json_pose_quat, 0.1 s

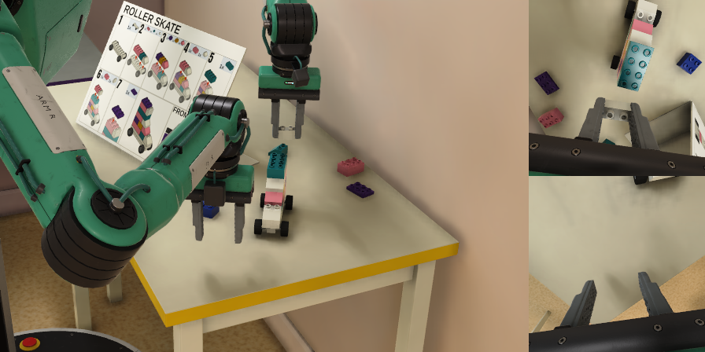R 417 -130 72, 1 1 -100, 100 -1 1, 54. L 508 123 151, -1 1 -100, -100 -9 1, 31. Base. Camera 584 -1294 799, -7 88 -47, 100 10 3
{"right": {"position": [0.417, -0.130, 0.072], "rotation": [0.001, 0.712, 0.702, 0.007], "gripper": 0.054}, "left": {"position": [0.508, 0.123, 0.151], "rotation": [0.002, -0.737, 0.676, 0.006], "gripper": 0.031}, "base": [0.000, 0.000, 0.000]}

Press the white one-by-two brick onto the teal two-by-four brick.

{"right": {"position": [0.417, -0.129, 0.072], "rotation": [0.002, 0.712, 0.702, 0.007]}, "left": {"position": [0.500, 0.075, 0.159], "rotation": [0.002, -0.722, 0.691, 0.007], "gripper": 0.000}}
